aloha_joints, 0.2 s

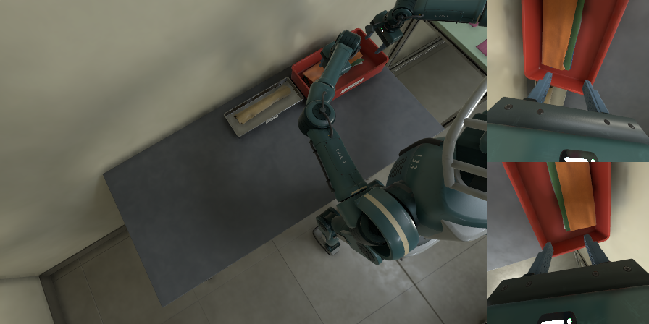R joints 106 44 -120 82 -83 64 -54, 574 -290 161, 20 1 -98, 98 -1 20, 60. L joints 92 -6 -100 54 -92 77 -30, 569 -70 161, 20 -1 -98, -98 2 -20, 60. Torso joints 463. Base. Camera 128 476 1133, 30 -8 -95, -52 -85 -9
[1.614, -0.101, -1.749, 0.941, -1.601, 1.337, -0.527, 0.55, 1.849, 0.773, -2.086, 1.436, -1.441, 1.116, -0.947, 0.55, 0.463, 0.000, 0.000, 0.000]

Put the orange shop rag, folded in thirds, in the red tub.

[1.632, -0.052, -1.749, 1.056, -1.608, 1.334, -0.460, 0.62, 1.873, 0.819, -2.089, 1.511, -1.457, 1.116, -0.916, 0.61, 0.463, 0.000, 0.000, 0.000]
